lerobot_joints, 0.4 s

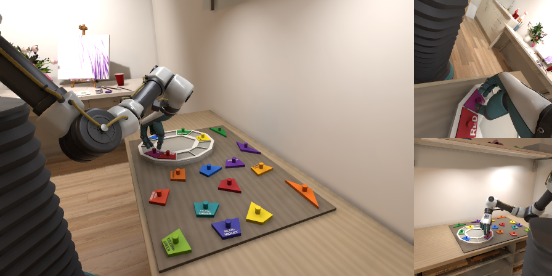R joints 15 30 96 69 -103 -74, 408 -286 63, -3 2 -100, 4 100 2, 23, tips 15 28 125, 23 66 126, 6 66 125, -9 40 65, -21 39 59. Torso joints 357. Base. Camera -221 -748 407, 85 35 -39, 37 -93 -3
{"j1.pos": 15.0, "j2.pos": 29.6, "j3.pos": 95.9, "j4.pos": 69.3, "j5.pos": -102.6, "j6.pos": -73.5, "grip.pos": 24, "thumb_x.pos": 14.7, "thumb_y.pos": 28.2, "thumb_z.pos": 124.7, "index_x.pos": 23.3, "index_y.pos": 65.8, "index_z.pos": 126.0, "middle_x.pos": 6.2, "middle_y.pos": 66.1, "middle_z.pos": 125.3, "ring_x.pos": -9.5, "ring_y.pos": 40.5, "ring_z.pos": 65.2, "little_x.pos": -21.0, "little_y.pos": 39.1, "little_z.pos": 59.0, "t1.pos": 356.6, "forward.pos": 0.0, "left.pos": 0.0, "turn_left.pos": 0.0}

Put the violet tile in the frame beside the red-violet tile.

{"j1.pos": 10.9, "j2.pos": 41.3, "j3.pos": 96.1, "j4.pos": 76.1, "j5.pos": -87.8, "j6.pos": -61.9, "grip.pos": 24, "thumb_x.pos": 14.8, "thumb_y.pos": 27.2, "thumb_z.pos": 124.8, "index_x.pos": 23.3, "index_y.pos": 66.1, "index_z.pos": 126.0, "middle_x.pos": 6.2, "middle_y.pos": 66.0, "middle_z.pos": 125.3, "ring_x.pos": -9.4, "ring_y.pos": 40.4, "ring_z.pos": 65.9, "little_x.pos": -20.8, "little_y.pos": 39.2, "little_z.pos": 59.4, "t1.pos": 356.6, "forward.pos": 0.1, "left.pos": 0.0, "turn_left.pos": 0.0}
